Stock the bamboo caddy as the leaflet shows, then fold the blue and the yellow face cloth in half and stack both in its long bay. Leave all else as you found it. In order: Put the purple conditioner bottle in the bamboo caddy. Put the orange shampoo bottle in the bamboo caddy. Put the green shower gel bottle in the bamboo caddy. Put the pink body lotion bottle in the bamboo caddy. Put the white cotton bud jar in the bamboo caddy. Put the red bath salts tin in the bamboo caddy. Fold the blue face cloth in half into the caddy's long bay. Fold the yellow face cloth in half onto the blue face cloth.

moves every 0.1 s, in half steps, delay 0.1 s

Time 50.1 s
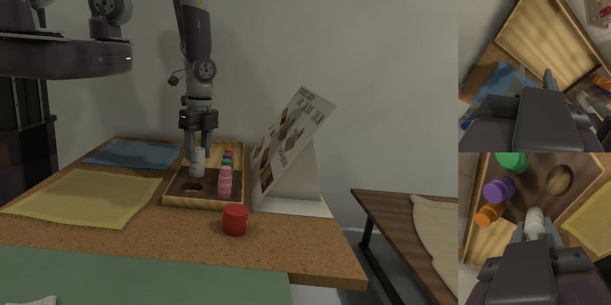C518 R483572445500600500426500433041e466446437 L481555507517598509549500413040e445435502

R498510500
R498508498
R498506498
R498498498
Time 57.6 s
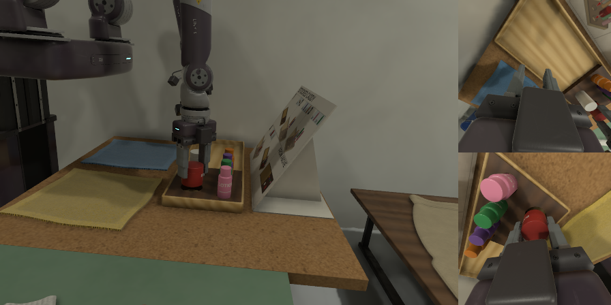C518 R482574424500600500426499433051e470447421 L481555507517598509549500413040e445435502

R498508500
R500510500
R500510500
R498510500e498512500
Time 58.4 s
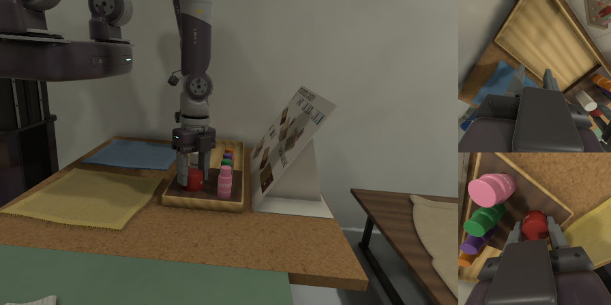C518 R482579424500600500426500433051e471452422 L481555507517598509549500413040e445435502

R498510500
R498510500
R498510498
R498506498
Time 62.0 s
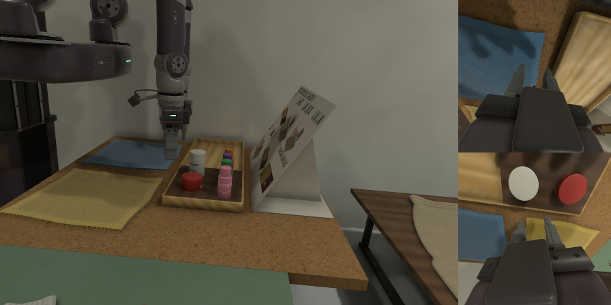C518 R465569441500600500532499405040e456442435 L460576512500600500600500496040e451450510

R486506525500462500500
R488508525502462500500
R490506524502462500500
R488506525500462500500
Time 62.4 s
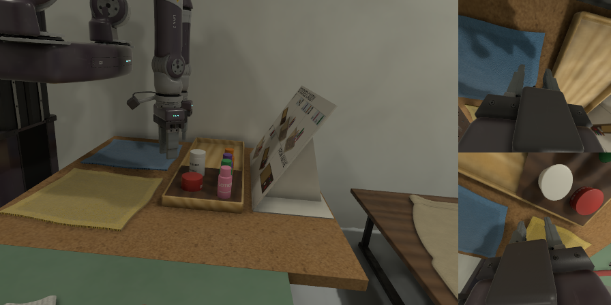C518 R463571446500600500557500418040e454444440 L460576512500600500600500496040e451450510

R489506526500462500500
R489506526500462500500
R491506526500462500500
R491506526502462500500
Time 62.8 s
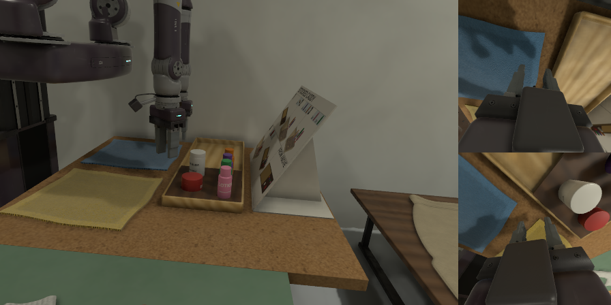C518 R461573452500600499580500439040e453446447 L459576512500600500600500496040e451450510

R491506526502462500500
R491506526500462500500
R491506526500462500500
R490506524500462500500
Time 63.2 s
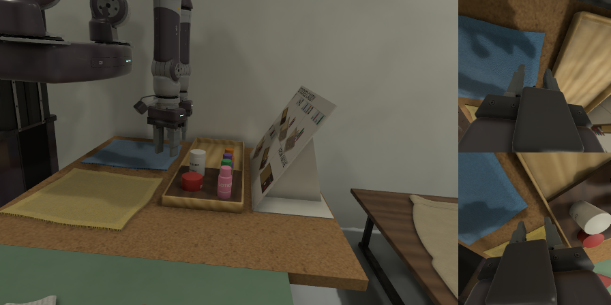C518 R459574457500600500592500461040e452447451 L460576512500600500600500496040e451450510

R492506526502462500500e494506521
R492504526502464500500e496506523
R491504520500468500500e498506521
R494504513500478500500e496506513
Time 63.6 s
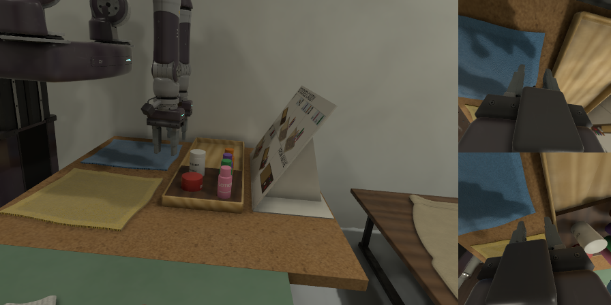C518 R458575463500600500599500487040e452448456 L459576512500600500600500496040e451450510

R497502509500486500500e497504507
Re498500502
Re498498500
R498498498e498500498
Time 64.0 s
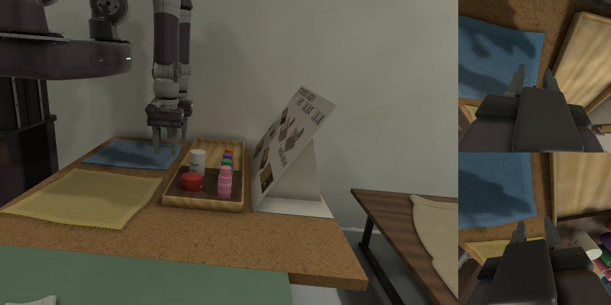C518 R457576465500600500600500496040e451449458 L459576512500600500600500496040e451450510

Re498498498
Re500498498
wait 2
B497501500
B487502500
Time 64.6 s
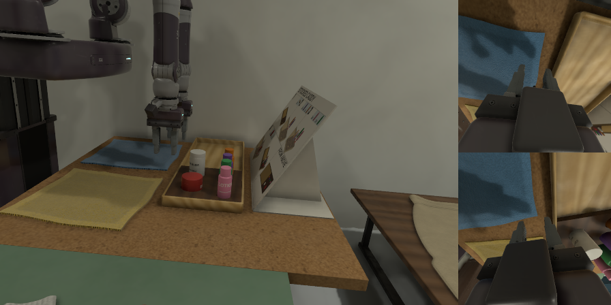C518 R457576465500600500600500496040e451449458 L460576512500600500600500496040e451450510

B472505500
B458508500
B449510500
B448510500
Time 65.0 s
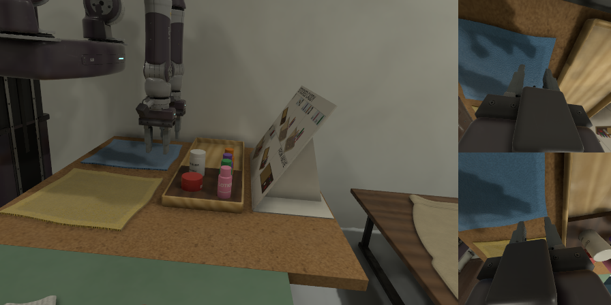C518 R448576467499600500600501496040e441449460 L450576514500600500600500496040e440449512

B454509500
B468507500
B484503500
hold
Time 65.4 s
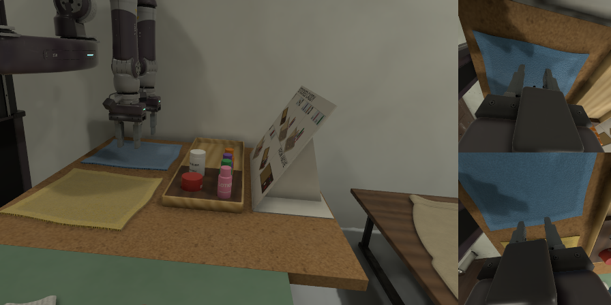C518 R427575472501600500600499496040e422449465 L429576519501600500600499496040e422450517

hold
hold
hold
hold
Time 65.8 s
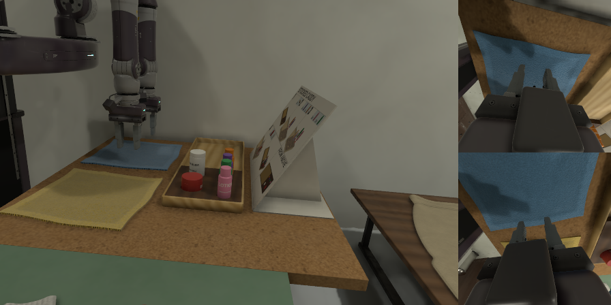C518 R428576471500600500600500496040e422449465 L431576519500600500600500496040e421450517

hold
hold
hold
R498508500 L498508500
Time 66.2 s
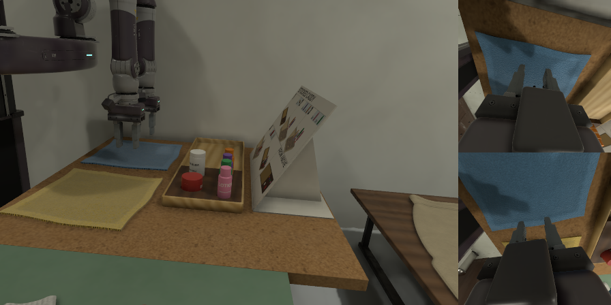C518 R428576472500600500600500496040e421449465 L430576519500600500600500496040e421450517

R497518505 L496518503
R494534509 L496532509
R494542511 L496540511498500500500
R494538509 L494536509
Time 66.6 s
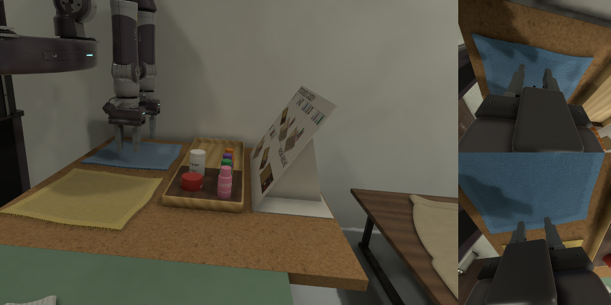C518 R427580473500600500600500496040e421453467 L430580520500600500600500496040e421454518

R497524507 L497524507500502500500
R496512503 L498510502
R498504498
L498498498
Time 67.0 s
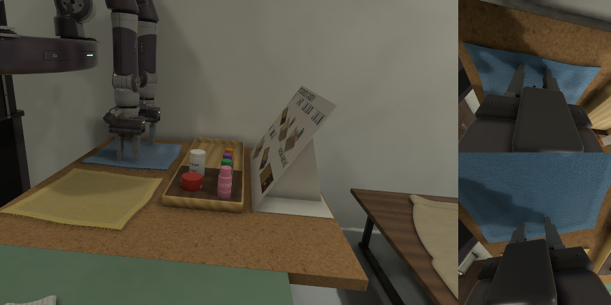C518 R427586475500600499600500496040e421459468 L429586522499600499600501495040e422459520

hold
hold
R498498498
hold
hold
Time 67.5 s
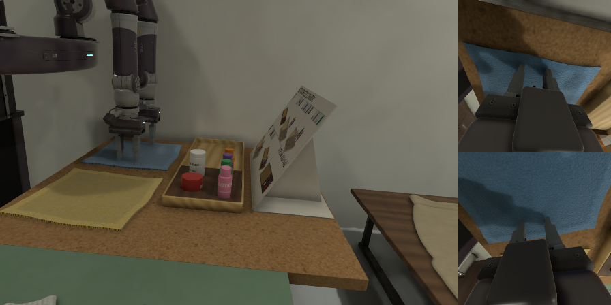C518 R427586475500600500600500496040e421459468 L429586522499600499600501495040e422460520

L495498497
hold
hold
hold
R498502498 L498500498500500500500
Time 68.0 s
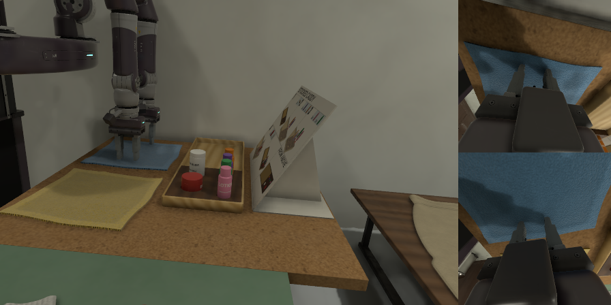C518 R427586475500600500600500496040e421459468 L429586522499600499600501495040e422459520

R498506498502502500500 L498504498
R498508498 L498506500
R498508498 L498506500
R498508498 L500506500
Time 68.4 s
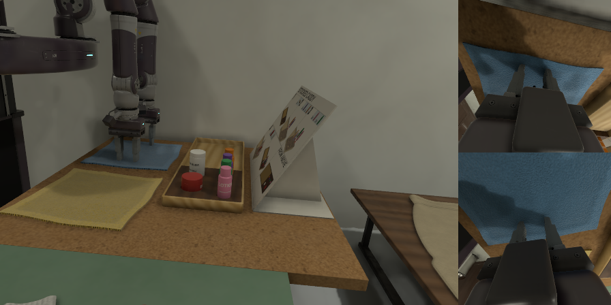C518 R427588475500600500600500495040e421460468 L429587522499600499600501495040e422460521

R498506498 L500504498
R500504500 L500504498
R500504500
hold
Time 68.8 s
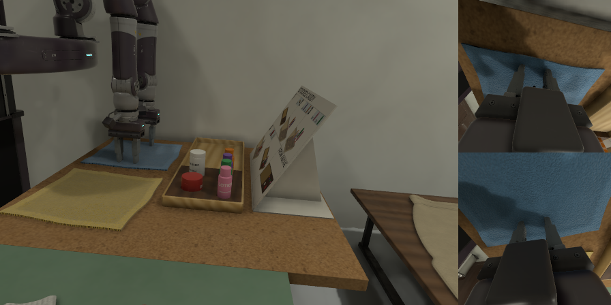C518 R426589475500600500600500495040e421462468 L429588522499600499600501495040e423461521

R500504500
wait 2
R500504498500500500492 L500504498500500500492
L499504496
R499504496 L497502496500500500492
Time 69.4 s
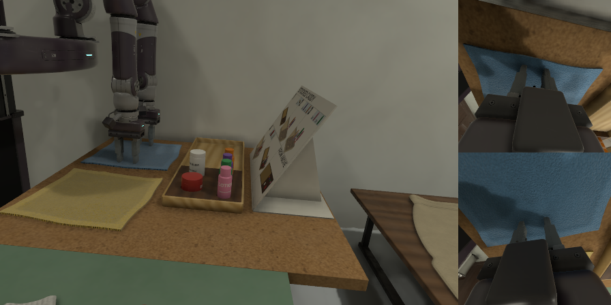C518 R426589475500600500600500495033e421462468 L429588522499600499600501495033e422461521

R499504496502500500492
L495504497500500500492
R500504498500500500492
L495504497500500500492
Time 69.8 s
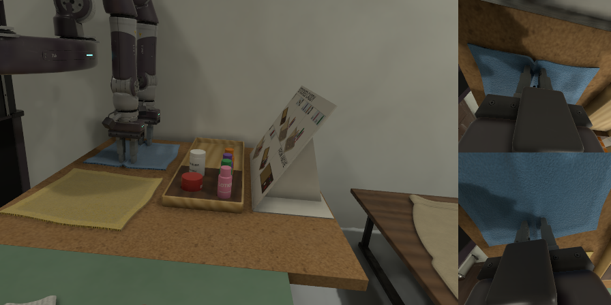C518 R426589474500600501600500495019e421462467 L429588522500600498600500495019e422461521

R498504498500500500492
L496504499502500500495
R499504496500500500495
L498504498502500500497
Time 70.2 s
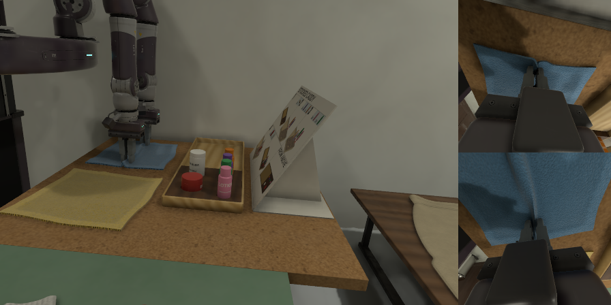C518 R426589474500600501600500495006e420462467 L429588522499600498600501495009e423461521

R497504496500500500497
L498504498500500500497
hold
hold
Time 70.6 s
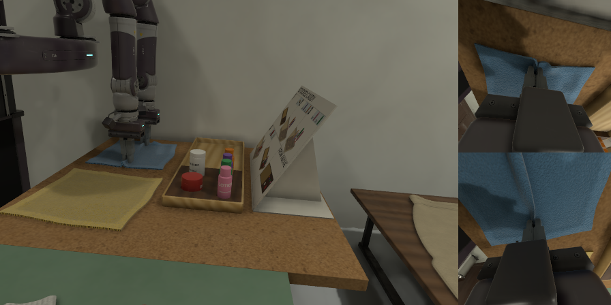C518 R427589474500600501600500495004e420462467 L429588522499600498600501495005e423461521

R497492496 L498492498502500500500
R497478496 L498480498
R498464498 L498464498
R497454496 L495454497
R497456496 L497456496502500500500
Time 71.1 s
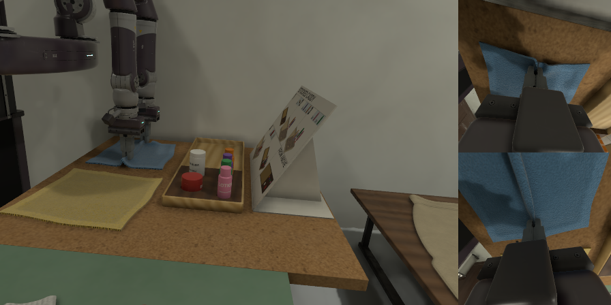C518 R427585474500600501600500495004e420458467 L429584522499600499600501495005e421457520

R497468496 L498468498
R498484498 L498482498
hold
hold
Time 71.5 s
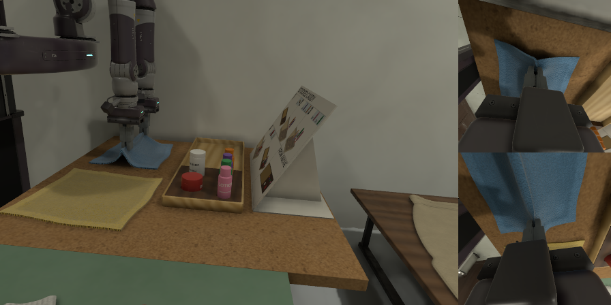C518 R426578474500600501600500495004e420451467 L428577522500600500600500495005e420451519

hold
hold
hold
L502498500
R499500496
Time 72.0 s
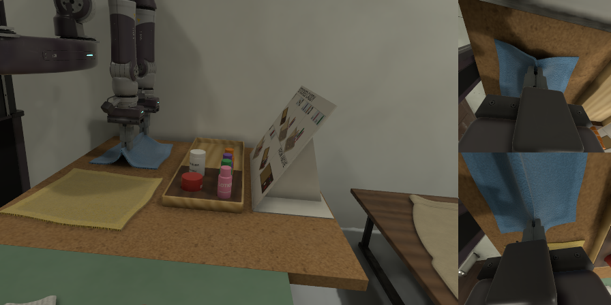C518 R426578474500600501600500495004e420451467 L428577522499600500600501495005e421451519

hold
L500500498
hold
hold
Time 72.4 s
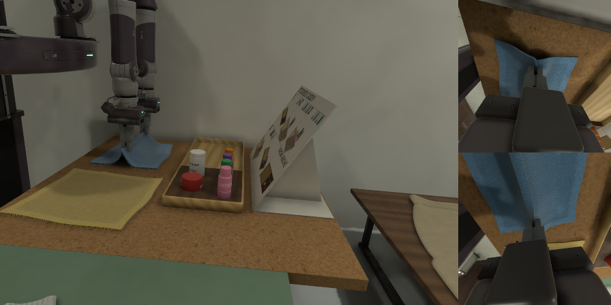C518 R426578474500600501600500495004e420451467 L429577522499600500600501495005e421451520

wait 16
R502484500498498500500 L502484498
R504468499 L504470497502502498500
R508452499 L508454497
R510444498 L508446497500500500500
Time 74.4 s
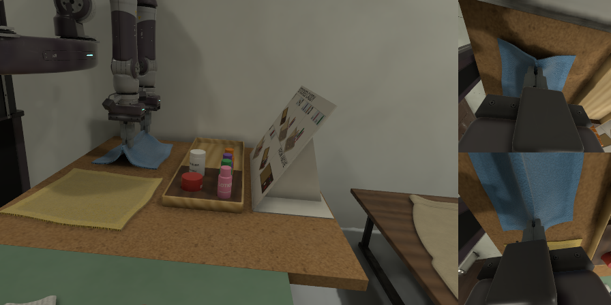C518 R427575474500600500600500495004e421448468 L430574522500600500600500495005e420448519

R512444498498500498500 L510444498498500500500
R512454498 L512454498
R510464498 L512462500
R510468498500500502500 L512466498
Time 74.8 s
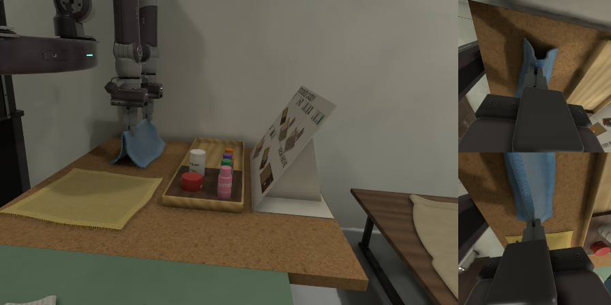C518 R430564474501600499600499495004e422437467 L432564521501600499600499494005e423437519

R512466498e501474482 L512468498e504472501
R520464498e497484484 L520468498498500500500e506472501
R540462499e504478465 L540464499e533468502
R567458500e506484475 L569458498e562462503
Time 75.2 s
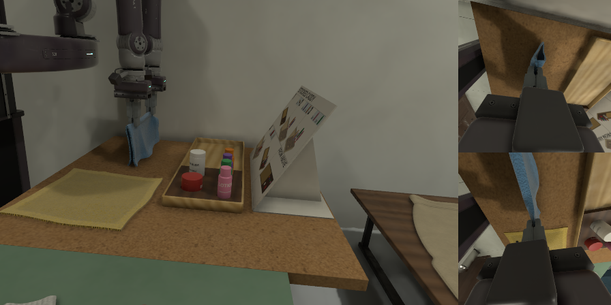C518 R433558474500600499600500495004e422432464 L435557521501600499600499495005e426431519

R585476499e511492480 L593468497e579472500
R597486499e518500485 L613478498e576486494
R599496496 L626488499
R597500497 L631494503
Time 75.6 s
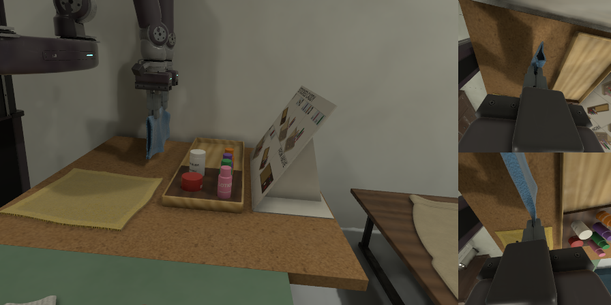C518 R449552475500600499600500495004e427431457 L447552521501600497600499494005e436426520

R591506498 L611502504
R581514497 L587512498
R566528496 L568528496
R556540496499500496500 L558540498501500496500
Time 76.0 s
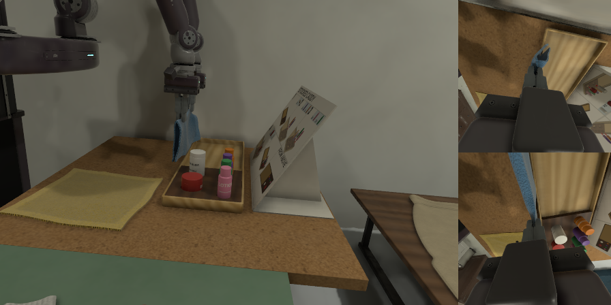C518 R469554474499600500600501495004e435438453 L471553521499600498600501495005e445431518

R550546497501500494500 L552544497
R550546497501500492500 L550544495501500494500
R550542495501500492500 L550540495501500492500
R550540497501500492500 L552538495500500490500
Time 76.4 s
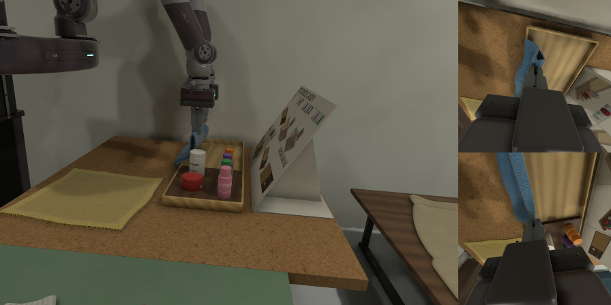C518 R480563474501600500600499495004e441450453 L482562521501600499600499495005e451443517

R550540497500500490500 L552538495498500490500
R550542497498500490500 L550540497500500490500
R548540497500500490500 L548538497500500490500
R546540498501500492500 L548536497500500490500
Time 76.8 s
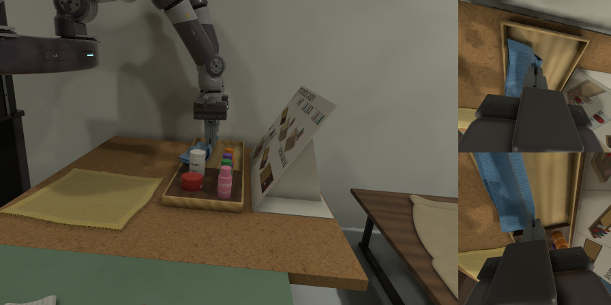C518 R492571473506600499600494495004e445463452 L493571520506600499600494495005e455454517

R546538496500500490500 L548536495502500489500
R544538496500500490500 L546536496503500491500
R538532497501500492500 L538528497501500492500
R528524497499498494500 L528520497
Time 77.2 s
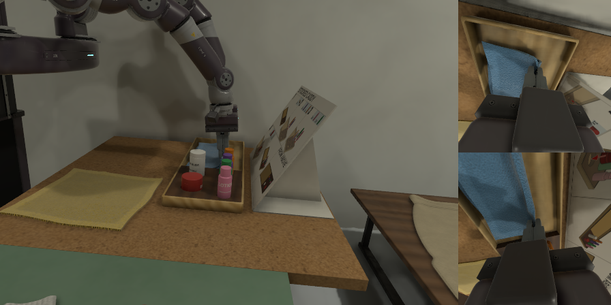C518 R502580473511599499599489495004e447477450 L504579520511599500599489495005e458465516

R514512499 L514510497
R502502500501500496500 L504502499501500496500
hold
hold
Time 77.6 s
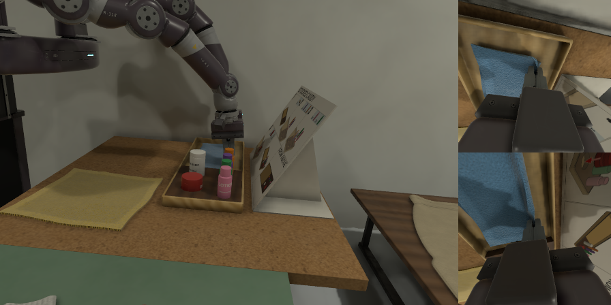C518 R506583473514599499599486496004e446485449 L508583520514599500599486495005e458470516

hold
L500498498
R498498498500500500513 L500496498500500500512
R498496498
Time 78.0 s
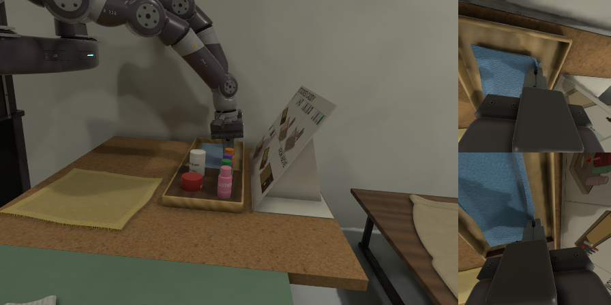C518 R505583473514599499599486496007e446484449 L508582520514599500599486495008e458469516

R500488498 L500490498
R499478496 L500482500
R497462494 L498464498498498500500
R492442491500500502500 L493446495498498502500
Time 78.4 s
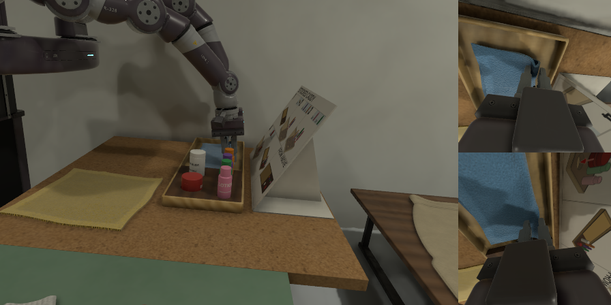C518 R506581473514599499599486496017e447483449 L508580520514599500599486495017e458468516

R475430484501500506523 L477430486501500506523
R448428471500502510500 L450426472502500510500
R425430459500502512500 L428428460500500512500
R414436453501500514500 L416436454501500514500
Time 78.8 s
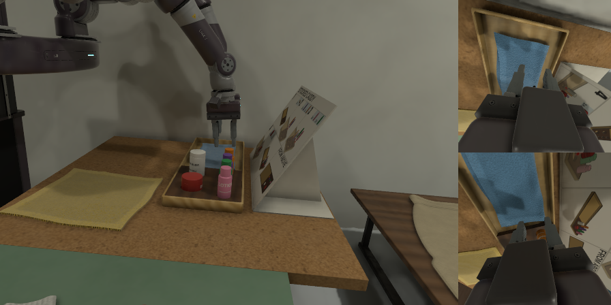C518 R499567469510600500599490495040e447464448 L502566516510600500599490496040e456455514

R411450445501500514500 L411450445501502514500
R409468433500502512500 L411468435500502512500
R411490425499502508500 L413488426
R412506418499502506500 L416506420501502506500
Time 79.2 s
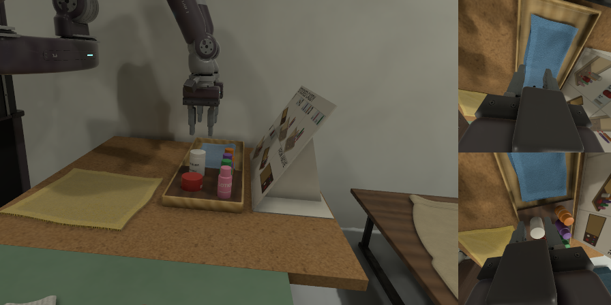C518 R481558457502600500600498494040e443444443 L484558504502600500600498495040e450440507

R416518416 L420518417
R420528415499502504500 L422526417
R421532415498504502500 L426530416498502502500
R422532417 L426532418498504502500
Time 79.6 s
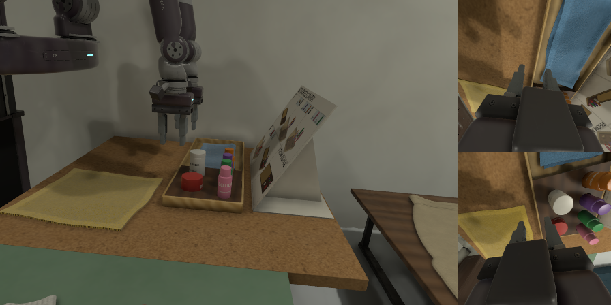C518 R463563437500600500600500492040e443438433 L466562485500600500600500493040e446439490

R422532417 L426534416500504500500
R424532418500502500500 L426532418
R424532418500504500500 L426532418498502500500
R424532416498504500500 L426532416498504500500
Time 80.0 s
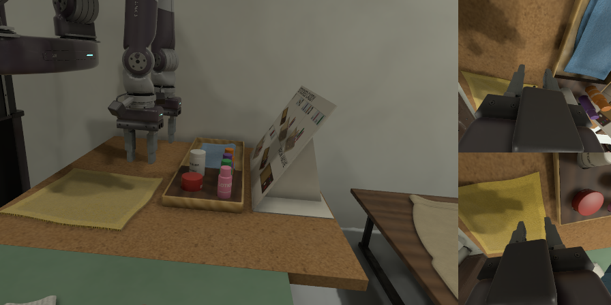C518 R449569422500600501600500491040e446441424 L454569470500600500600500492040e442442478

R424532416 L428532418500504500500
R426532416498502500500 L432532417
R426530418 L432530417500502500500
R427530422496504501500 L435528420
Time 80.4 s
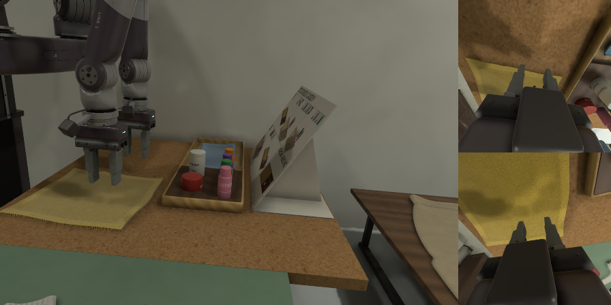C518 R433576405500600501599500489040e448449405 L438576453500600500599500489040e433449460

R440524436 L447524432500502500500
R460516458 L467516453
R480508479 L483508475
R490504490 L494502487
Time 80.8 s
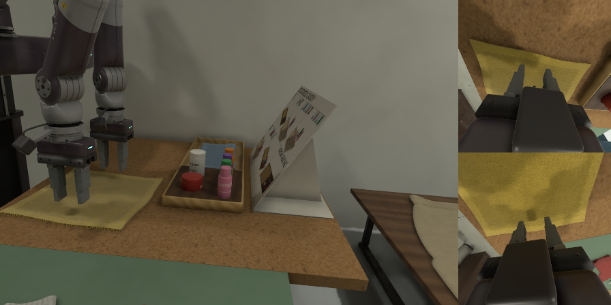C518 R423580393500600500599500488040e444456385 L428580441500600500599500488040e424454448

L497500492
hold
R498498500
hold
